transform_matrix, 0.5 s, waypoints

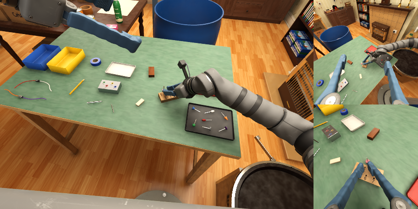R 584 -13 38, 47 53 -71, 75 -66 0, 12. L 418 109 427, 56 -61 -56, -81 -55 -22, 124. Camera 94 5 578, 60 4 -80, 7 -100 0
right matrix: 0.467 0.750 0.468 0.584 0.534 -0.661 0.527 -0.013 0.705 0.003 -0.710 0.038; gripper: 0.012
left matrix: 0.171 -0.808 0.564 0.418 -0.579 -0.546 -0.606 0.109 0.797 -0.223 -0.561 0.427; gripper: 0.124

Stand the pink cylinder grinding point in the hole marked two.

right matrix: 0.555 0.765 0.326 0.592 0.678 -0.643 0.355 -0.005 0.482 0.023 -0.876 0.060
left matrix: 0.171 -0.808 0.564 0.418 -0.579 -0.546 -0.605 0.109 0.797 -0.223 -0.561 0.427
